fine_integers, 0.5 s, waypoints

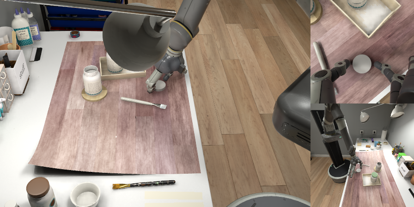R 656 17 764, 34 2 -94, 6 -100 0, 69, tips 0 -47 176, 30 125 157, 0 45 178, -30 122 159. Camera -70 826 1607, 51 -55 -66, -73 -68 0
65566,1664,76400,-30829,-963,-5411,6910,0,-4713,17571,3034,12469,15671,0,4527,17787,-3034,12214,15932

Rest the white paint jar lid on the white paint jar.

65535,1586,76388,-30802,-976,-5411,5613,0,-3930,17577,3034,12265,15825,0,3684,17792,-3034,12429,15741
